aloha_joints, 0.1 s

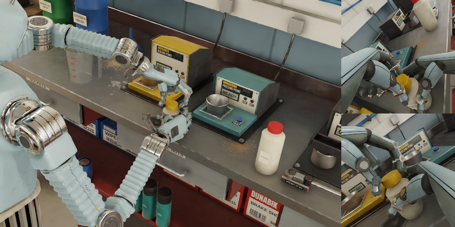R joints 8 27 1 109 41 -30 64, 596 -190 52, 38 87 -30, 92 -39 2, 54, tips 16 56 129, 25 126 128, 6 128 127, -11 130 123, -28 125 107. L joints 94 26 -79 77 69 -41 31, 601 -198 105, 0 1 -100, -64 77 1, 53, tips 16 -54 128, 25 -124 128, 6 -125 128, -9 -62 71, -21 -61 61. Torso joints 374. Camera -483 -907 950, 69 45 -57, 58 -81 6
[1.649, 0.445, -1.372, 1.340, 1.211, -0.718, 0.544, 0.49, 0.016, -0.054, 0.128, 0.025, -0.124, 0.128, 0.006, -0.125, 0.128, -0.009, -0.062, 0.071, -0.021, -0.061, 0.061, 0.147, 0.464, 0.010, 1.899, 0.716, -0.531, 1.112, 0.50, 0.016, 0.056, 0.129, 0.025, 0.126, 0.128, 0.006, 0.128, 0.127, -0.011, 0.130, 0.123, -0.028, 0.125, 0.107, 0.374]

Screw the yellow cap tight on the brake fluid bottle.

[1.668, 0.418, -1.385, 1.395, 0.996, -0.835, 0.889, 0.40, 0.016, -0.059, 0.128, 0.025, -0.119, 0.127, 0.007, -0.120, 0.127, -0.009, -0.063, 0.071, -0.020, -0.061, 0.062, 0.148, 0.464, 0.010, 1.897, 0.717, -0.532, 1.113, 0.37, 0.015, 0.070, 0.127, 0.024, 0.113, 0.127, 0.007, 0.120, 0.126, -0.010, 0.126, 0.123, -0.027, 0.123, 0.107, 0.374]
